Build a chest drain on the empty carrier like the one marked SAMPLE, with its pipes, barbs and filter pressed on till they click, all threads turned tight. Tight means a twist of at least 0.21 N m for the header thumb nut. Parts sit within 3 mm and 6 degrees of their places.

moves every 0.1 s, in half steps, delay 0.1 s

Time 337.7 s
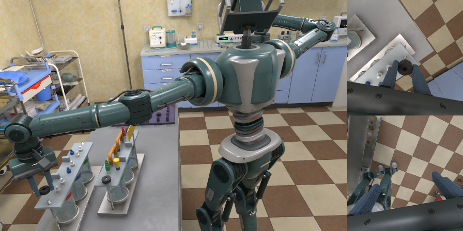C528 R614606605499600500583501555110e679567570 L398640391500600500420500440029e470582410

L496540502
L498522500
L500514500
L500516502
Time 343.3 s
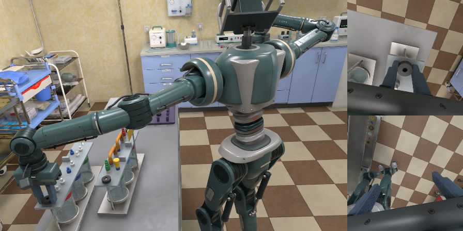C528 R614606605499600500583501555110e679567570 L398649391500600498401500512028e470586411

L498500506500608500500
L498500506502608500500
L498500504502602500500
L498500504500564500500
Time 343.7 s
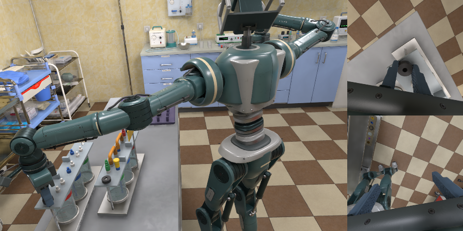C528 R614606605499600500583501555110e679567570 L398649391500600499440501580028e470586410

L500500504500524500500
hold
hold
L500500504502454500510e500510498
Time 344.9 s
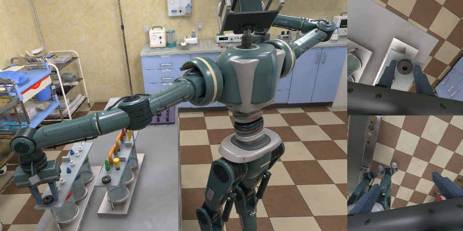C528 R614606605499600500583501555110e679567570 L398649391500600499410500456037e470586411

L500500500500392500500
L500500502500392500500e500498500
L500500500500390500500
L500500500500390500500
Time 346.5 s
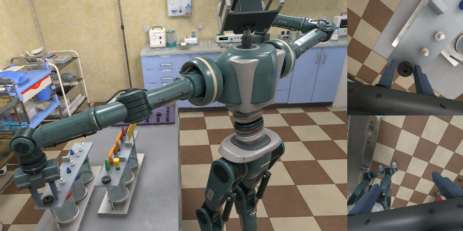C528 R614606605499600500583501555110e679567570 L398649391500600499587500549037e469582412

L500500500500390500500
L500500500502390500500
L500500500500400500500
L500500500500438500500
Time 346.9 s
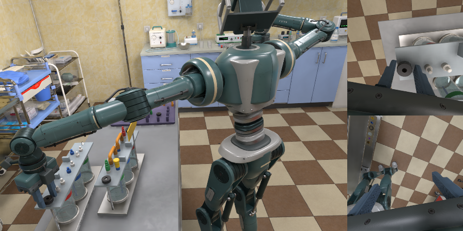C528 R614606605499600500583501555110e679567570 L398649391500600499516501599037e468580412

L500500500500478500500
hold
hold
L500500500500546500485
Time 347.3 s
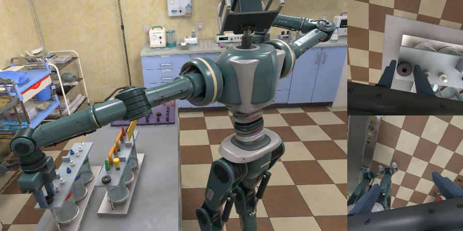C528 R614606605499600500583501555110e679567570 L398649391500600499506501600037e468580412

L500500502500592500500e504508496
L500500500500608500500
L500500502500608500500
L500500502500610500500
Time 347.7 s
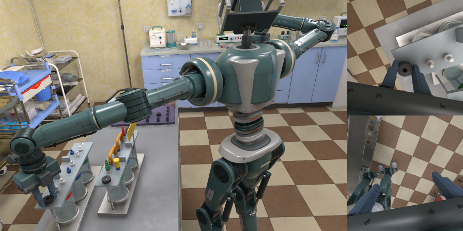C528 R614606605499600500583501555110e679567570 L398649391500600499565501576029e469581412

L500500502500610500493e502510496
L500500500500608500504
L498500500500608500500
L498500500500610500500
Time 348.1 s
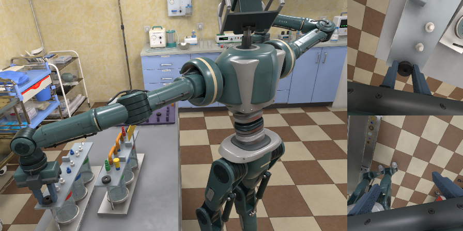C528 R614606605499600500583501555110e679567570 L398649391500600499600500505029e469583411

L498500500500610500500
L498500500500610500500e502510498
L496500500500608502500
L496500500500608502500
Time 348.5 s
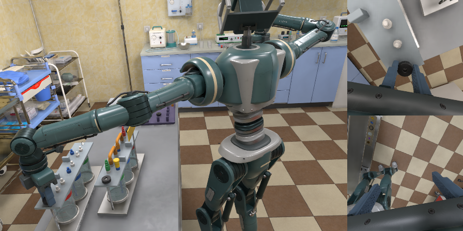C528 R614606605499600500583501555110e679567570 L398649391501600499571499429029e469584411

L496500502498608502500
L496500502500610502500
L496500502500610502500e500508498
L496500502500608502500
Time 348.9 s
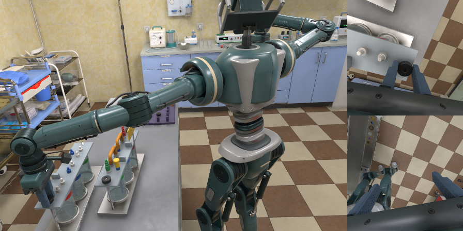C528 R614606605499600500583501555110e679567570 L398649391501600499497499400029e470584411

L494500504500610500500
L496500504500610502500
L496500504500610502500e502508496
L496500504500610500500
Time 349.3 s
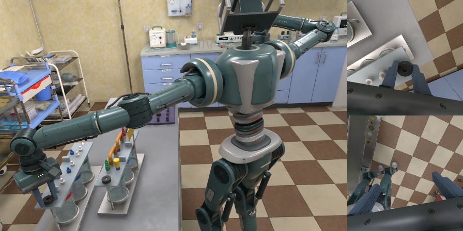C528 R614606605499600500583501555110e679567570 L398649391501600499418500442029e470586410

L496500506500610502500
L496500506500608502500
L496500506500610500500
L498500506500610500500e500510498
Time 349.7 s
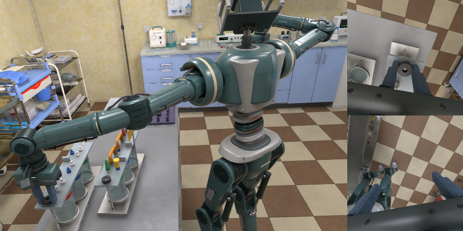C528 R614606605499600500583501555110e679567570 L398649391500600498402501521029e470586411

L498500506500610500500
L498500506500610500500
L500500506500602500500
L500500506500564500500
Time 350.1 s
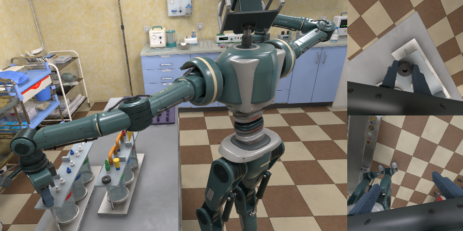C528 R614606605499600500583501555110e679567570 L398650391500600498440501580029e470587410

hold
hold
hold
L500500500500500500500
hold
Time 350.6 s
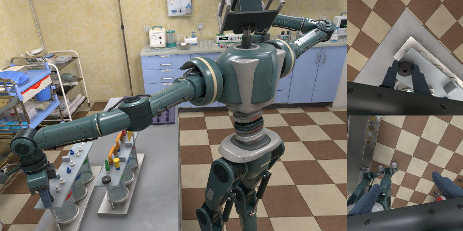C528 R614606605499600500583501555110e679567570 L398650391500600499456501590029e470587410

hold
hold
L500500504502454500510
L500500506502408500508
L500500504500392498500
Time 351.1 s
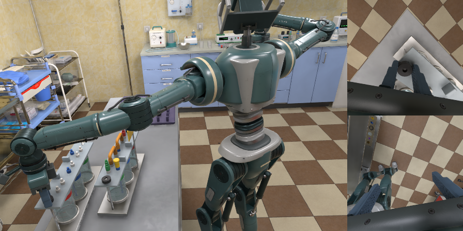C528 R614606605499600500583501555110e679567570 L398650391500600499436500577038e470586410

L500500500500390500500e498498500
L500500498500392500500
L500500498500392500500
L500500500500390500500e498500500
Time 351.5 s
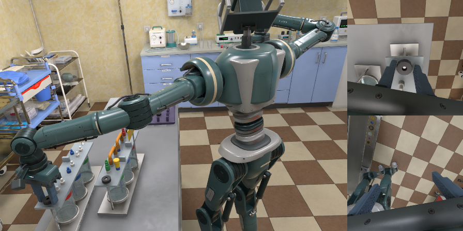C528 R614606605499600500583501555110e679567570 L398650392500600499401500516037e470586411

L500500502500390500500
L500500500502392500500
L500500500500392502500
L500500500500392500500e502496500
